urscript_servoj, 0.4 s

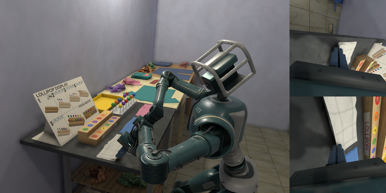R joints 108 9 -111 112 -114 75 19, 450 17 27, 57 0 -82, 82 -1 57, 2. L joints 89 61 -94 132 54 -77 -14, 451 215 27, 57 0 -82, 82 1 57, 2. Torso joints 244. Base. Camera 90 1090 659, 26 -91 -33, -95 -30 7
servoj([1.8936, 0.1650, -1.9319, 1.9524, -1.9908, 1.3177, 0.3308]) # right
rq_move(250) # right
servoj([1.5586, 1.0721, -1.6354, 2.3041, 0.9359, -1.3374, -0.2428]) # left
rq_move(250) # left
set_torso([0.244])
set_base([0.000, 0.000, 0.0000])

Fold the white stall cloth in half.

servoj([1.8884, 0.1605, -1.9389, 1.9651, -2.0095, 1.3225, 0.3535]) # right
rq_move(254) # right
servoj([1.5497, 1.0808, -1.6406, 2.3196, 0.9132, -1.3356, -0.2330]) # left
rq_move(253) # left
